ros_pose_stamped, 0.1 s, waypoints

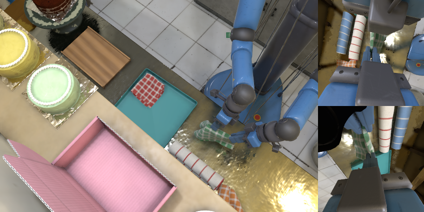R 541 20 997, 41 -6 -91, 91 10 40, 3. L 529 107 1002, 40 -49 -77, -91 -10 -41, 9. Base. Camera 864 90 2078, -20 -26 -94, -69 73 -5
right_pose: {position: {x: 0.5406, y: 0.0202, z: 0.9969}, orientation: {x: 0.660, y: 0.720, z: 0.118, w: 0.176}}
right_gripper: {position: 0.0028}
left_pose: {position: {x: 0.5291, y: 0.1071, z: 1.0015}, orientation: {x: 0.660, y: -0.671, z: 0.336, w: 0.031}}
left_gripper: {position: 0.0087}
base: {forward: 0.0000, left: 0.0000, turn_left: 0.000}

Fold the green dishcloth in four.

right_pose: {position: {x: 0.5406, y: 0.0201, z: 0.9969}, orientation: {x: 0.661, y: 0.720, z: 0.118, w: 0.176}}
right_gripper: {position: 0.0041}
left_pose: {position: {x: 0.5286, y: 0.1077, z: 1.0022}, orientation: {x: 0.661, y: -0.669, z: 0.337, w: 0.029}}
left_gripper: {position: 0.0051}
base: {forward: 0.0000, left: 0.0091, turn_left: 0.001}
